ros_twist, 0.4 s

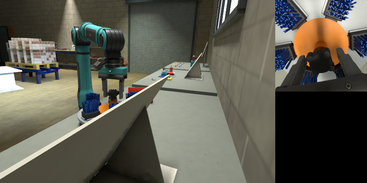R 395 -369 125, 1 0 -100, -100 9 -1, 62. Camera 642 -1020 331, -20 94 -26, 98 22 2

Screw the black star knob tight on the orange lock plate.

twist: {linear: {x: 0.000, y: 0.000, z: 0.000}, angular: {x: 0.00, y: 0.00, z: 0.03}}
gripper: {position: 0.027}
